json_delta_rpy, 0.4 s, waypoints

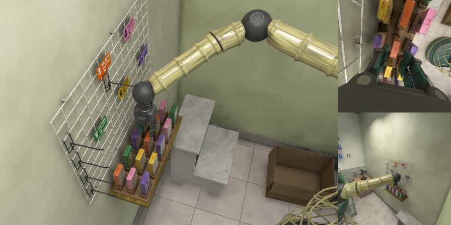R 904 -294 188, 0 0 -100, -97 23 0, 38. Base. Camera 740 496 1301, 5 -62 -78, -100 -8 0

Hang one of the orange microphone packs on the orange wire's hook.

{"arm": {"position": {"x": -1.6, "y": -1.2, "z": -32.9}, "rotation": {"roll": -0.4, "pitch": 0.2, "yaw": 0.0}, "grip": 0.00}}
